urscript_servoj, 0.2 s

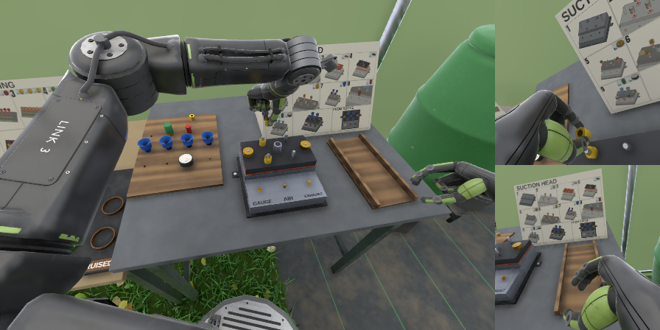R joints 2 61 12 99 -76 66 -170, 445 -351 104, -4 72 -70, 100 8 2, 37, tips 15 21 124, 23 73 125, 7 73 125, -10 40 66, -21 39 59. L joints 104 9 -100 76 70 -95 103, 578 42 160, -1 1 -100, -79 -62 0, 3, tips 16 -33 124, 17 -57 125, 7 -45 63, -10 -42 56, -22 -42 51. Torso joints 364. Base. Head 10 49. Camera 99 11 510, 65 12 -75, 18 -98 0
servoj([0.0368, 1.0718, 0.2086, 1.7212, -1.3332, 1.1529, -2.9670]) # right
rq_move(157) # right
set_thumb([0.015, 0.021, 0.124]) # right
set_index([0.023, 0.073, 0.125]) # right
set_middle([0.007, 0.073, 0.125]) # right
set_ring([-0.010, 0.040, 0.066]) # right
set_little([-0.021, 0.039, 0.059]) # right
servoj([1.8125, 0.1511, -1.7498, 1.3270, 1.2137, -1.6603, 1.7997]) # left
rq_move(247) # left
set_thumb([0.016, -0.033, 0.124]) # left
set_index([0.017, -0.057, 0.125]) # left
set_middle([0.007, -0.045, 0.063]) # left
set_ring([-0.010, -0.042, 0.056]) # left
set_little([-0.022, -0.042, 0.051]) # left
set_torso([0.364])
set_base([0.000, 0.000, 0.0000])
set_head([0.1805, 0.8534])

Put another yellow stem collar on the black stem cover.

servoj([0.0368, 1.0718, 0.2083, 1.7226, -1.3340, 1.1519, -2.9658]) # right
rq_move(156) # right
set_little([-0.022, 0.039, 0.059]) # right
servoj([1.7971, 0.0404, -1.7464, 1.2376, 1.2094, -1.6409, 1.7866]) # left
rq_move(255) # left
set_thumb([0.018, -0.047, 0.119]) # left
set_index([0.019, -0.043, 0.120]) # left
set_ring([-0.011, -0.042, 0.056]) # left
set_base([0.000, 0.000, -0.0003])
